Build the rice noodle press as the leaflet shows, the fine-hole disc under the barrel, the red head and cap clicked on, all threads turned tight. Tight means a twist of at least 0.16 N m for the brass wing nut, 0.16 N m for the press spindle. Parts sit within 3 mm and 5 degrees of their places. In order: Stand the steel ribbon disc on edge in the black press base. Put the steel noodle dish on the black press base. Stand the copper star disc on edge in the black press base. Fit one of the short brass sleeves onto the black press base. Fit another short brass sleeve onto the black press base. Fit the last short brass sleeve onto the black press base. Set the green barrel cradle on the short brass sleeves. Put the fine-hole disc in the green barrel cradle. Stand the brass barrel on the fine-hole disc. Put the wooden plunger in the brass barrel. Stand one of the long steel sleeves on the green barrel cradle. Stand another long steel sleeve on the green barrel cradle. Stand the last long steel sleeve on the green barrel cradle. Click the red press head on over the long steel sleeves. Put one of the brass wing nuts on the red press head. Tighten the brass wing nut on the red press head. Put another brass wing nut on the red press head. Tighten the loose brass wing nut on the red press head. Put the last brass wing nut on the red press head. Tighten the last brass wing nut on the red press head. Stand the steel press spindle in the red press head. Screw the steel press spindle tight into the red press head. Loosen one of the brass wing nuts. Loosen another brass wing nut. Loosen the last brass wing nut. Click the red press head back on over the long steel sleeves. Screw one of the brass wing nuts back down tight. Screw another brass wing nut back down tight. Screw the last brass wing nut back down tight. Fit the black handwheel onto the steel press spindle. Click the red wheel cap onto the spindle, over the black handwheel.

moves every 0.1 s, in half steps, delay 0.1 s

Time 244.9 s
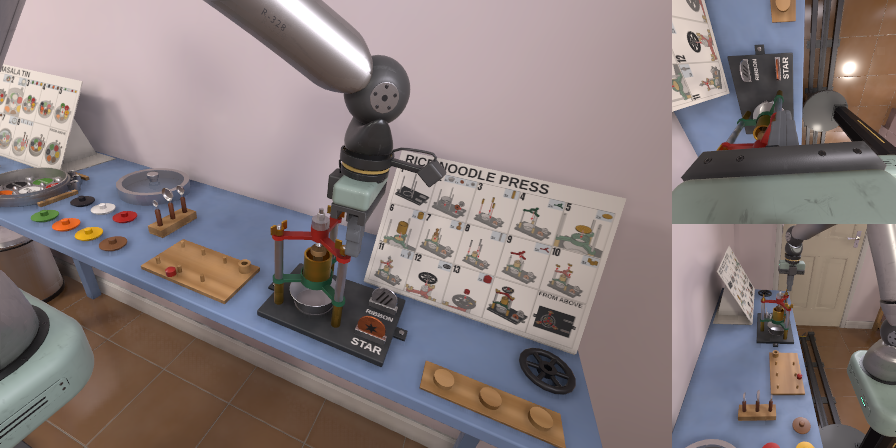C530 R515575356499600500465500406000e434478342

R484500549
R462500535
R450498509
R453498493
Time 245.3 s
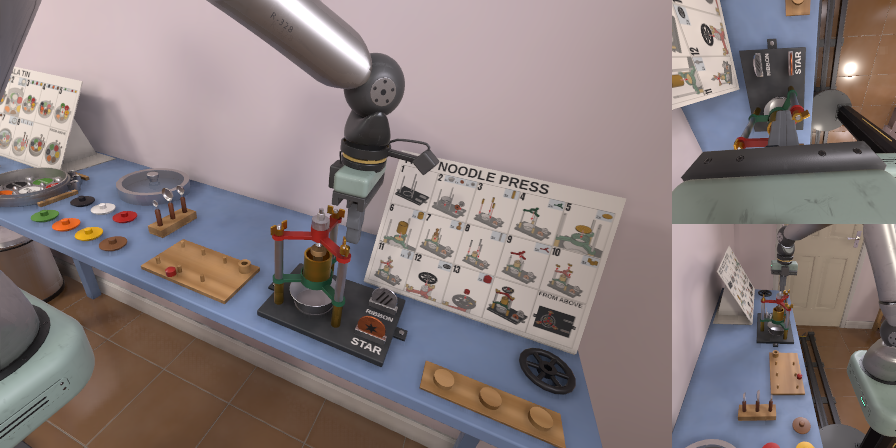C530 R513575365500600500465500406000e433478345

R485498502
R512498523
R516498524
hold
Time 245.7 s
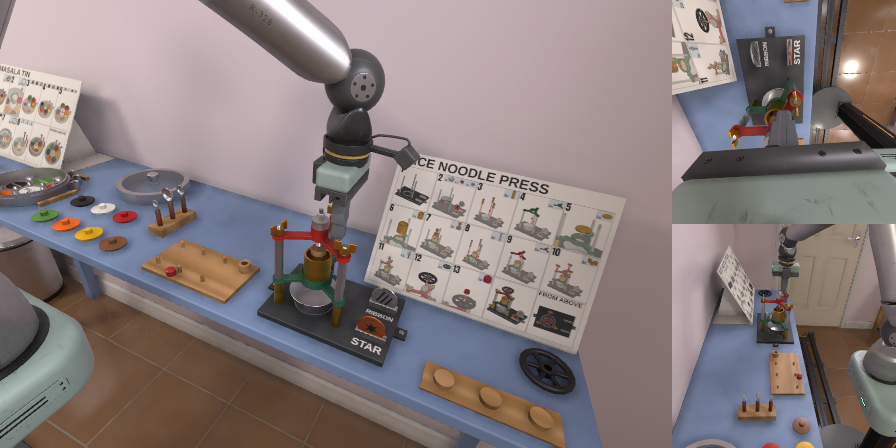C530 R509574367500600500465500406000e430476344

R500500500
hold
R500496500
R500480500
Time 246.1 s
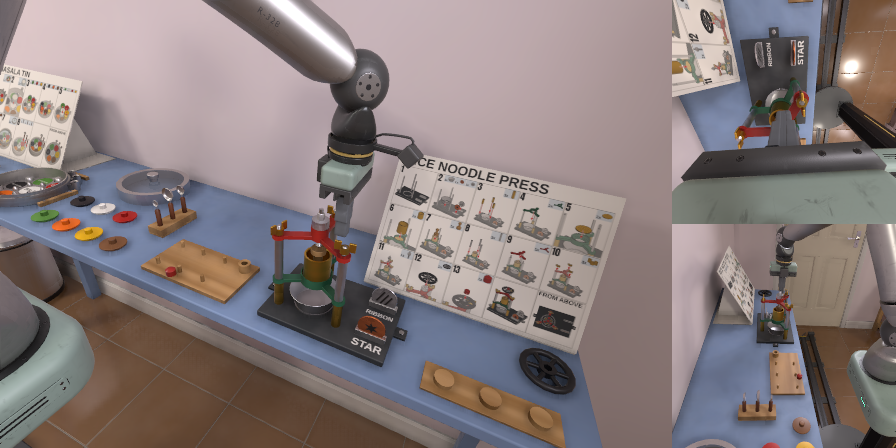C530 R509574368500600500465500406000e431477345

R499462502500498500500
R499454509500484500500
R498458520500466500540
R497478536500438500540
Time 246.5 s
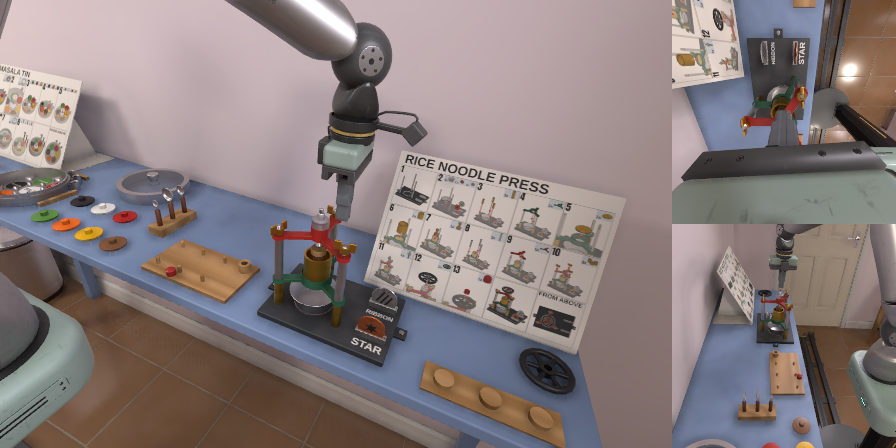C530 R509566369500600500473500404000e429476344

R495500546500414500540
R496510553499402502500
R494510552500400500500
R494510552500404500500
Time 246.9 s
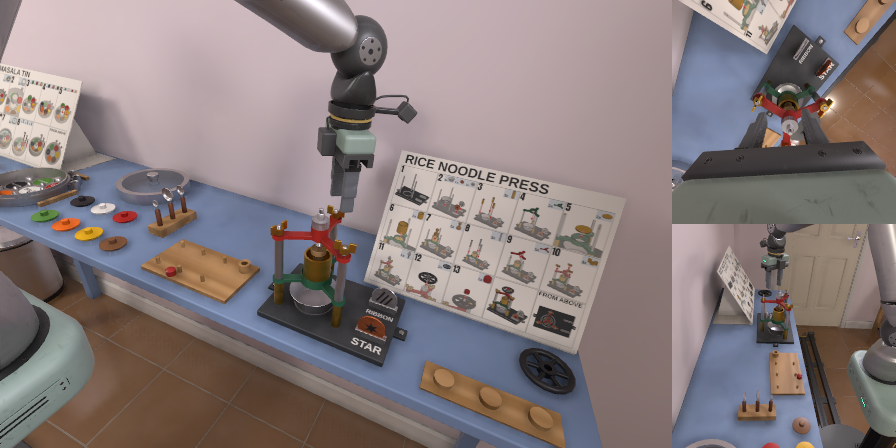C530 R508566379500600500537500407049e430476345

R493510550500408500500
R495526539500428500500
R497542524500454500500
R500548512500478500500
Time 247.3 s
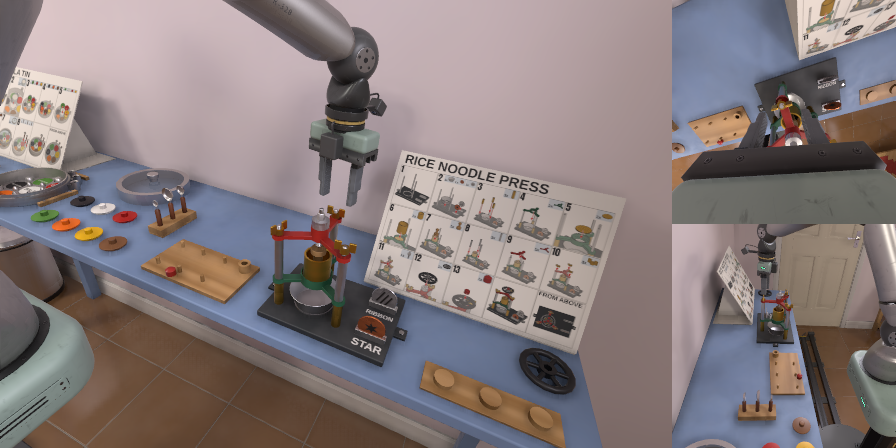C530 R507570389500600500584500445049e433479347

R501542503
R500526500
R500512500
hold
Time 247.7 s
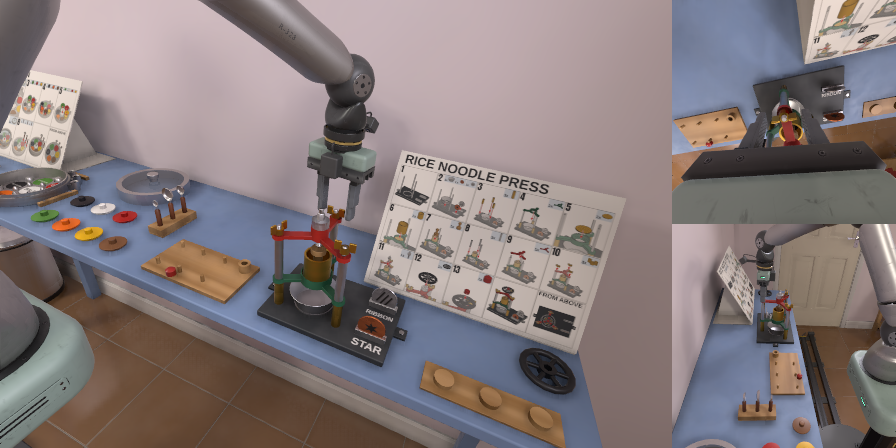C530 R507578390500600500587500450049e436481348

hold
hold
R500500500500500500460
R500500500500500500460
R500500500500500500462
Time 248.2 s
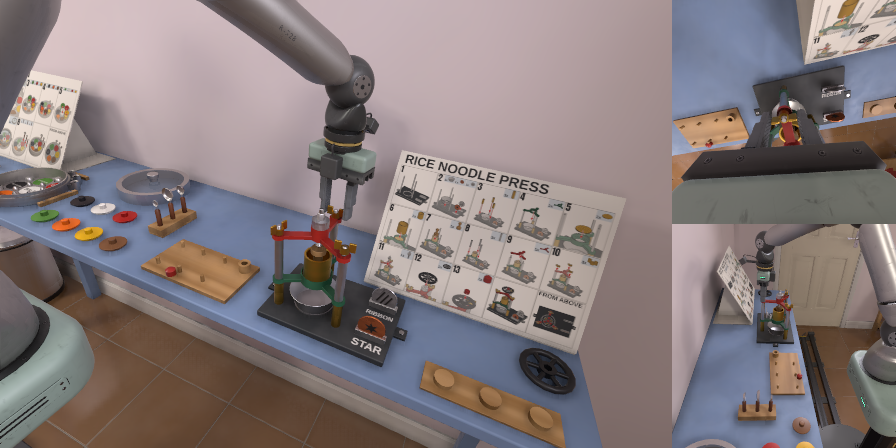C530 R507578390500600500587500450035e437481348

hold
R500500500500492500500
R500500500500476500500
R500500500500466500500
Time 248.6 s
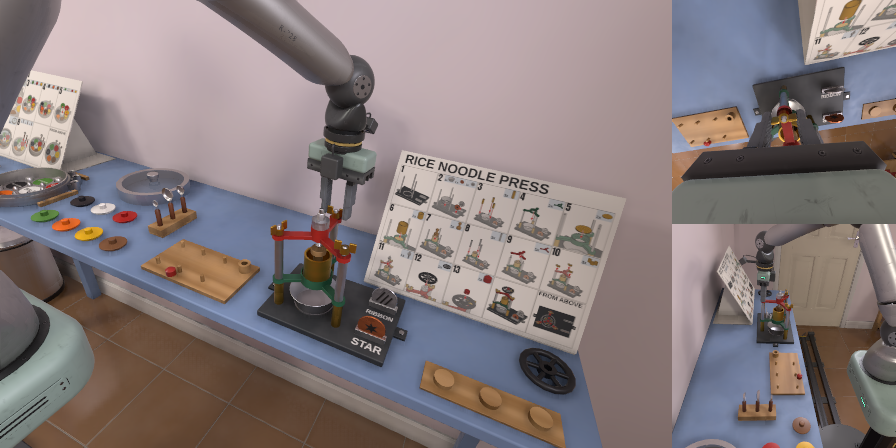C530 R507578390500600500589500454035e437481348

R500500500500464500500
R500500500500454500500
R500500500502434501500
R500500500502422501500
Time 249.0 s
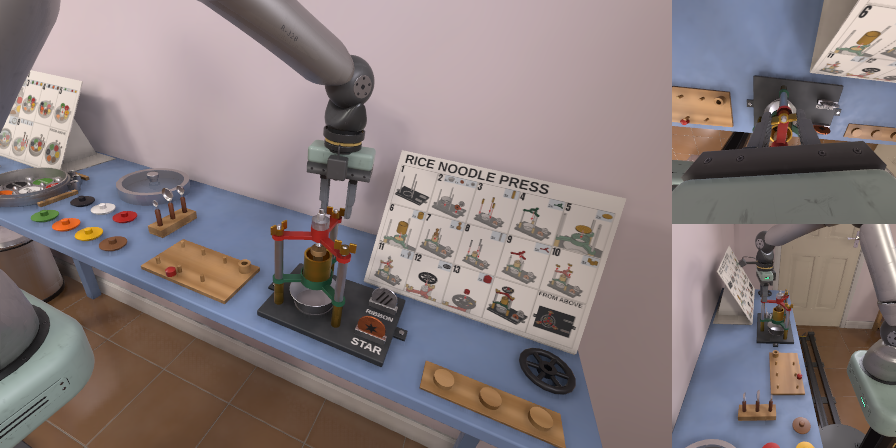C530 R507578390500600500599500486035e437481347

R500500500500418500500
R500500500499418502500
R500500500499418502500
R500500500499436502500
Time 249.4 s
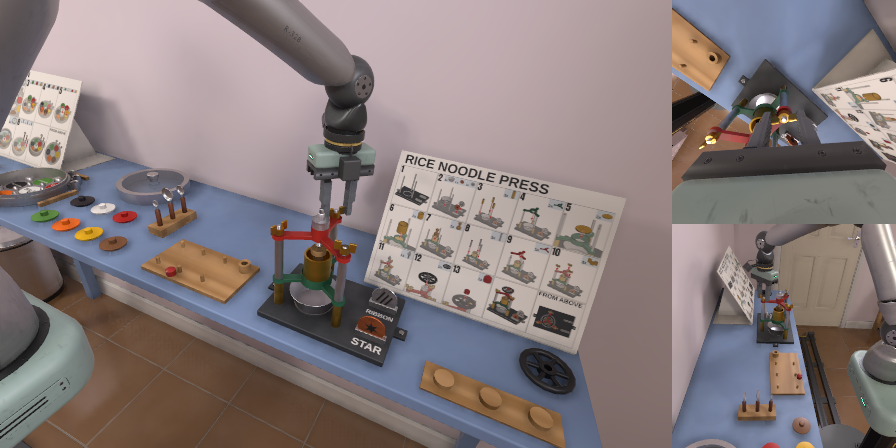C530 R507578390500600500588500547035e439481343

R500500500499470502500
hold
hold
R500500500499500502515
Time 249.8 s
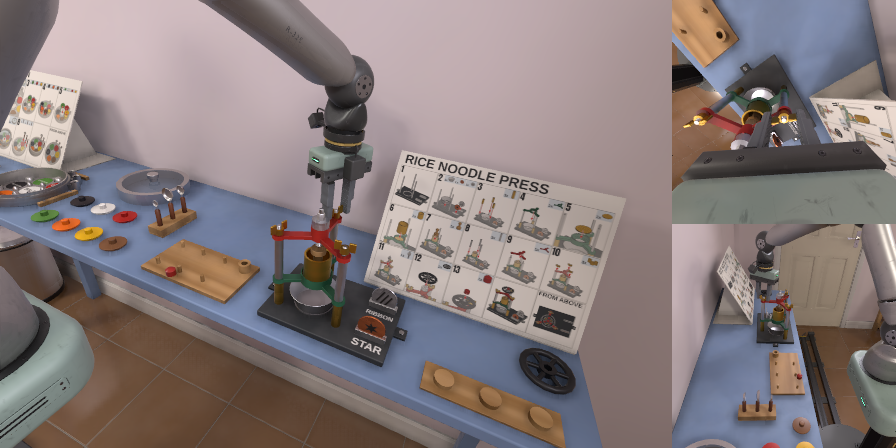C530 R507578390500600500576500565035e440481342

hold
hold
hold
hold
hold
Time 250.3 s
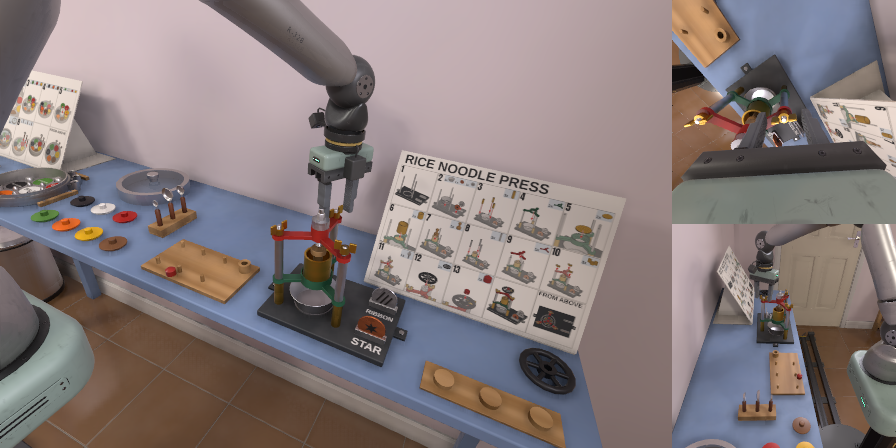C530 R507578390500600499576501565050e441481342

R489496510
R481490519
R479488523
R484492518
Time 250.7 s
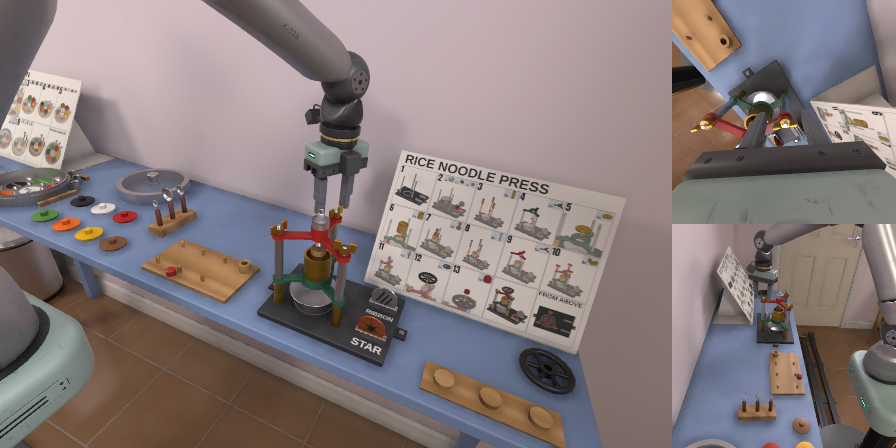C530 R505576392500600499576501565050e439481343

R491496511
hold
hold
R500500500503502499460
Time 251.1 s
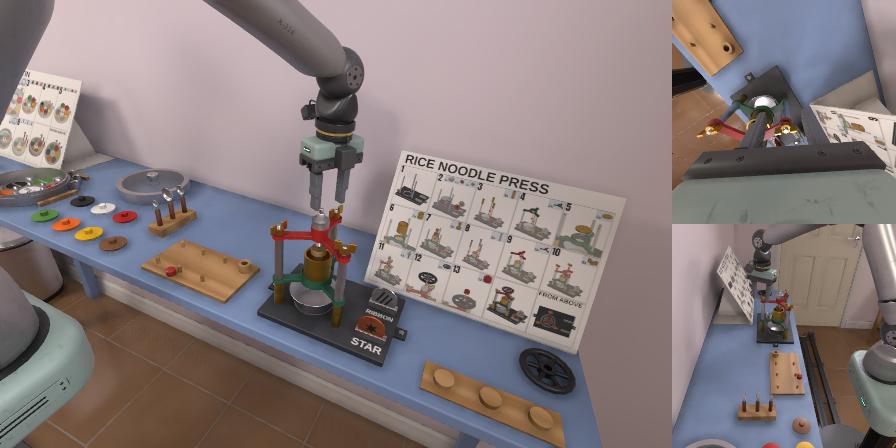C530 R503575394500600499576501565050e438480343

R500500500503502499460
R500500500500500500468
hold
hold
